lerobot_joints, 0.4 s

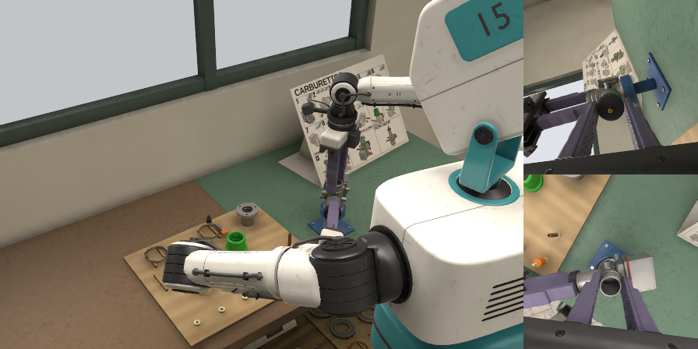R joints 103 6 -105 63 -73 84 -164, 545 -24 141, 0 0 -100, 63 -78 0, 34. L joints 64 37 -119 118 -55 -67 -161, 482 14 100, 85 -52 0, 7 12 -99, 42. Torso joints 388. Base. Camera -437 557 914, 78 -30 -55, -36 -93 1
{"right_j1.pos": 102.7, "right_j2.pos": 6.5, "right_j3.pos": -104.8, "right_j4.pos": 63.4, "right_j5.pos": -72.7, "right_j6.pos": 83.8, "right_j7.pos": -164.4, "right_grip.pos": 27, "left_j1.pos": 63.8, "left_j2.pos": 37.4, "left_j3.pos": -118.6, "left_j4.pos": 118.0, "left_j5.pos": -54.5, "left_j6.pos": -67.2, "left_j7.pos": -160.7, "left_grip.pos": 32, "t1.pos": 388.2, "forward.pos": 0.0, "left.pos": 0.0, "turn_left.pos": 0.0}

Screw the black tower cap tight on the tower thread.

{"right_j1.pos": 102.7, "right_j2.pos": 6.4, "right_j3.pos": -104.8, "right_j4.pos": 63.3, "right_j5.pos": -72.6, "right_j6.pos": 84.0, "right_j7.pos": -164.2, "right_grip.pos": 0, "left_j1.pos": 65.2, "left_j2.pos": 36.3, "left_j3.pos": -120.3, "left_j4.pos": 117.9, "left_j5.pos": -54.2, "left_j6.pos": -68.8, "left_j7.pos": -171.8, "left_grip.pos": 44, "t1.pos": 388.3, "forward.pos": 0.1, "left.pos": -0.1, "turn_left.pos": 0.0}
